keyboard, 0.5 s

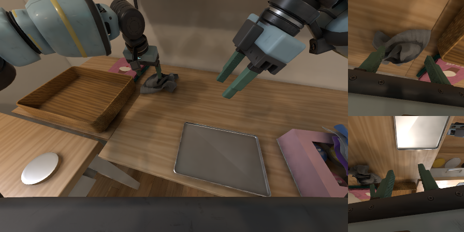R 123 173 230, -35 94 0, 0 0 -100, 50. L -108 285 454, 8 95 29, -98 1 22, 84. Base. Head 0 52. Camera 400, 0 79 61, 100 0 0

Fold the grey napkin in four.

L> d28 f1 s1 e2 B 4 3 2.3
